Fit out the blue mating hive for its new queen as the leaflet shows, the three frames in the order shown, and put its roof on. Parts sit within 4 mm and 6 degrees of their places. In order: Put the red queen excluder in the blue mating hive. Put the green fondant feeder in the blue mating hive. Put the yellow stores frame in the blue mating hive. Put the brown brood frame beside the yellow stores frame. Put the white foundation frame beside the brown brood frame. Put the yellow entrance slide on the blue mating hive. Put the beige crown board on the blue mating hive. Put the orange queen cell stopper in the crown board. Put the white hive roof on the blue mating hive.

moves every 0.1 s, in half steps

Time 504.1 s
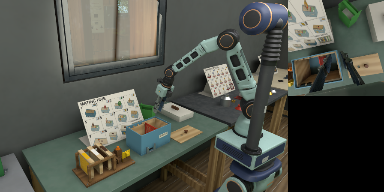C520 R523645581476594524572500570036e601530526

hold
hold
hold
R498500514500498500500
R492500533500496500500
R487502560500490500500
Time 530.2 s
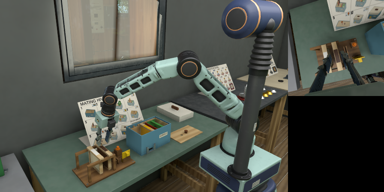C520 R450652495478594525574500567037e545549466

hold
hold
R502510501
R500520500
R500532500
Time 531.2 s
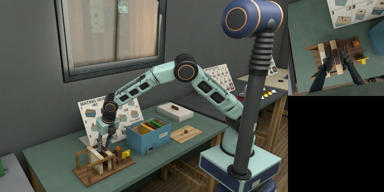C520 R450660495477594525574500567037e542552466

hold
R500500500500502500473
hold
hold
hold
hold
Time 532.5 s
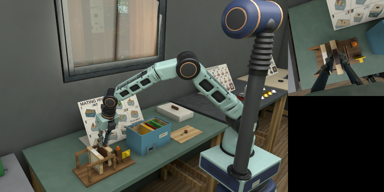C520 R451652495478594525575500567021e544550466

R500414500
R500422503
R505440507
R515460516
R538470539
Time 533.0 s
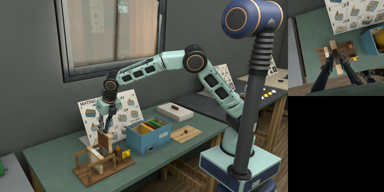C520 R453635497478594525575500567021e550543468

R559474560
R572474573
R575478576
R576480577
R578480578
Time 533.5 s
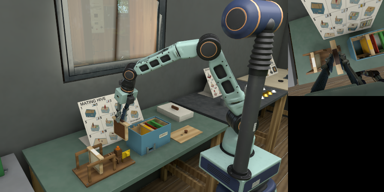C520 R473629518477594525574500567021e565533475

R576480580
R576482580
R573484574
R571488570
R565500565
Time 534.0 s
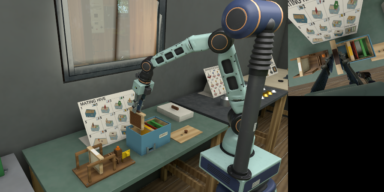C520 R493625538477594525574500567021e579527481

R555510556
R535518536500500500500
R517520517
R506514505
hold
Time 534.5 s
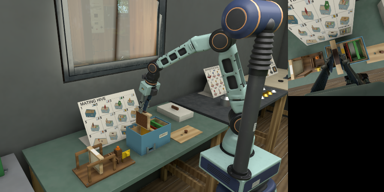C520 R499630545477594525574500567021e581526484

R500498500
hold
hold
R500512500
R500528500496500502500
R500554500495500503500
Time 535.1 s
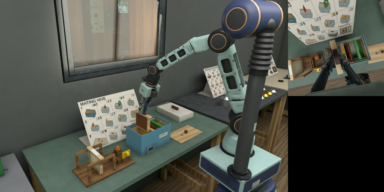C520 R499634546477594523574502567021e580527485

R502572501493500505500
R500574500493500505500e469516518
R503564500493500505500e473516519
R503544500495500503500
R502526501
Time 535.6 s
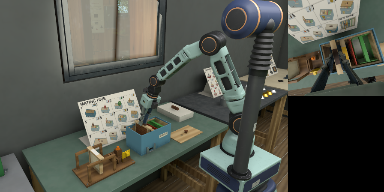C520 R499650546473595518574508567021e573531490

R501510498
hold
R500498500
hold
R500500500
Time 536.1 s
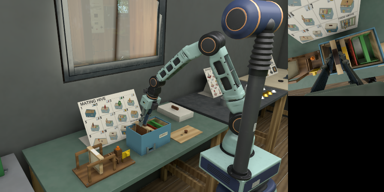C520 R499651546473595518574508567021e572531490

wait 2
R498504499499500502500
R498510499
R500510500499498502500
R500508500
R499504502
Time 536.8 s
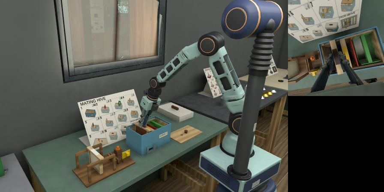C520 R499653546472594517574510567021e572531492

R497504503
R499506502
R500510500503500503500
R501512498
R501508498503500503500
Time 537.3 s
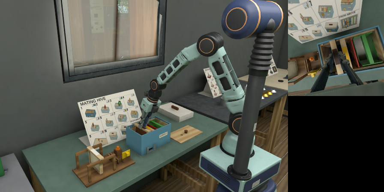C520 R499656546471594518573510567021e571532492

R504504501
R507502504501500498500
R503506503505500494500
R500508500509500489500
R498510499509500489500
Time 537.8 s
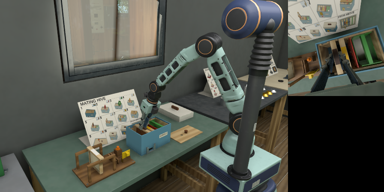C520 R499657546474594522574504567021e568533490

R498510499
R498506499503500500500
R500502500
hold
R500502500
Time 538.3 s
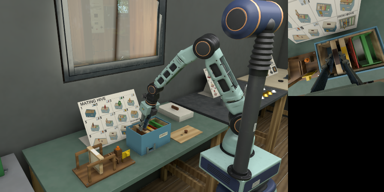C520 R499658546477594525574501567021e566534488

R500502500500500500510
R500502500500500500503
hold
hold
hold
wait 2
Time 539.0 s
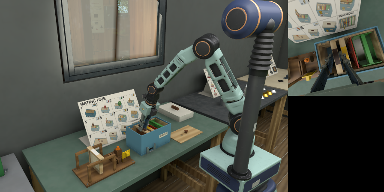C520 R499659546477594525574501567024e566534488

R503486497
R505472491500500500514
R500466484
R488470474
R462472456
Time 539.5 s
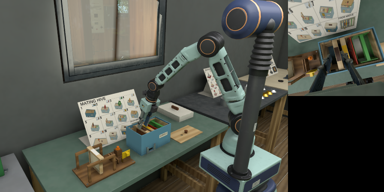C520 R499652542476594525574501567038e570531485

R439472436
R426474427
R423476427
R421478426
R421480423
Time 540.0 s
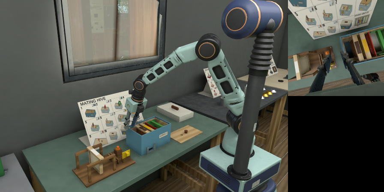C520 R480645523477594525574501567038e564533475

R421482423
R420484425
R420490425
R418498423
R420512425e446548461
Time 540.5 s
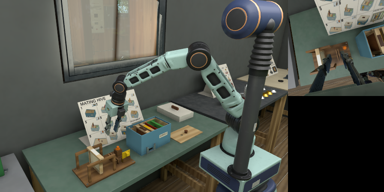C520 R458642502477594525574500567038e553542467

R421524429e443556461
R430532437502498501500e450554472
R444534449
R465532467
R483524486
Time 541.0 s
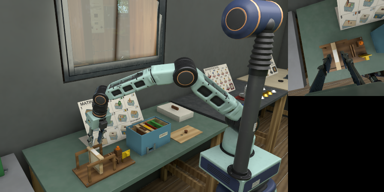C520 R442650487478594525574499567038e540555459

R494514495499500502500
R498504499
hold
hold
hold
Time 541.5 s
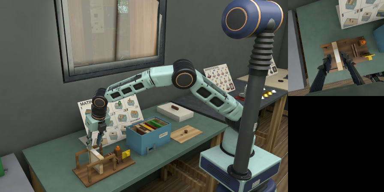C520 R441651486477594525574500567038e539556459

hold
R500510500
R502520501
R502532501
R500536503
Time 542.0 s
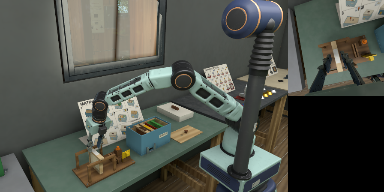C520 R441656486477594525574500567038e538558459

R500532503502502501500
R502522501
R501510498500500500500
hold
hold
R500500500500500500473
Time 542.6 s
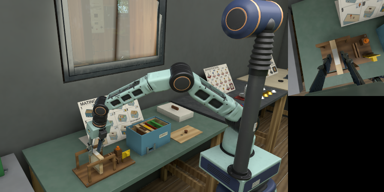C520 R441660486477594525574500567038e537560458

hold
hold
hold
hold
hold
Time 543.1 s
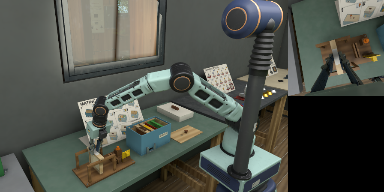C520 R441660486477594525574500567021e537560458

hold
hold
R500488500
R500472500
R500444500
R500422500
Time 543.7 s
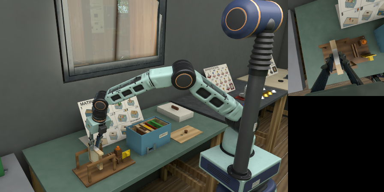C520 R441652486477594525574500567021e539557459

R500414500
R502422501
R506442508
R517460520
R541472544
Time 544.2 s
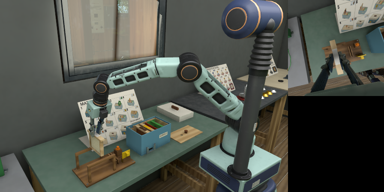C520 R444635489477594526574500567021e544550461

R562474562
R576478574
R578480578
R578484578
R578484578
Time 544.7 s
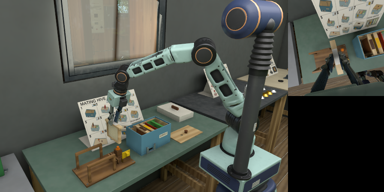C520 R464630510476594525574501567021e559537469

R579484580
R581484581
R578486578
R576488577
R570496572
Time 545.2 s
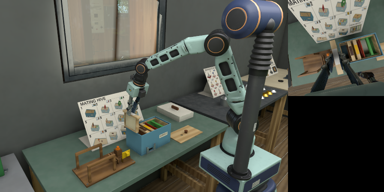C520 R486626532476594525574501567021e574529477

R559504560500500500500e525490511
R538514539
R518518519
R506512508
hold
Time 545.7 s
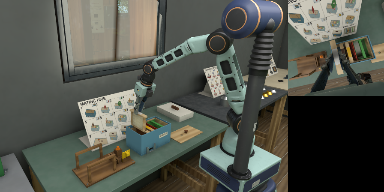C520 R493629540476594525574500567021e577527479

hold
hold
hold
R500514500
R500532500499500502500
R500556500495500503500
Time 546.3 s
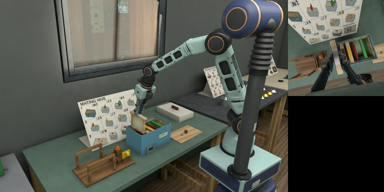C520 R493634539476594525574502567021e575528480

R500572500493500505500
R500574500492500506500
R502566501493500505500
R503546500495500503500
R501528498
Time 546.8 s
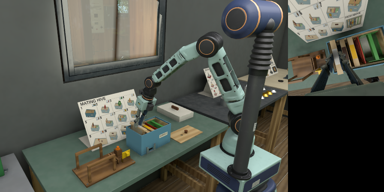C520 R493651540472594519574508567021e569532485

R501512498
hold
hold
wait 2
R499504502498500499500
R497508500
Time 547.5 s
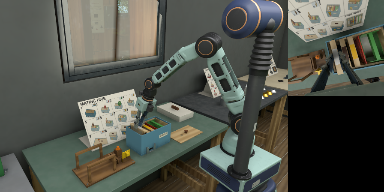C520 R493652540473595518574508567021e568532486

R498508499
R500506500
R500506503
R497506503
R499508502502500501500
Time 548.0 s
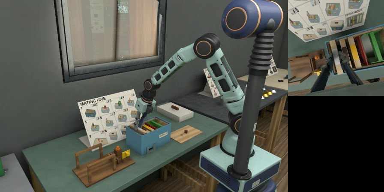C520 R492654540473595518574508567021e566533487

R500510500503500503500
R501512498502500504500
R501510498
R505504504502500501500
R507502504501500498500
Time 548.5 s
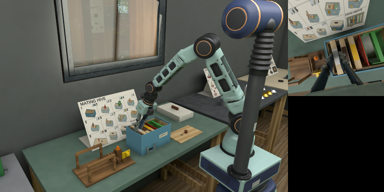C520 R493656540471593520574509567021e566533487

R503506503505500494500
R500508500509500489500
R498512499509500489500
R498512499505500494500
hold
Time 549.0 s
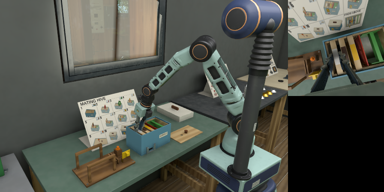C520 R493659540477594525574500567021e562535482

R500502500
hold
hold
R500502500500500500510
R500502500500500500503
hold
